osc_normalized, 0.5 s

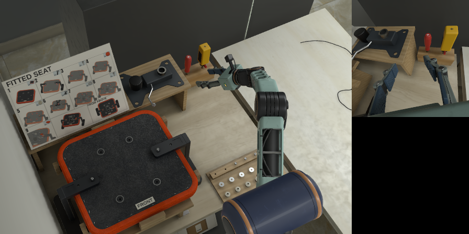R 729 -201 263, 69 32 -65, 42 -91 0, 72. Base. Camera -265 526 1865, 46 -27 -84, -47 -88 3

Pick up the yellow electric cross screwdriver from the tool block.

[0.367, -0.455, -0.191, 0.094, -0.335, -0.440, -0.05, 0.000, 0.000, 0.000]
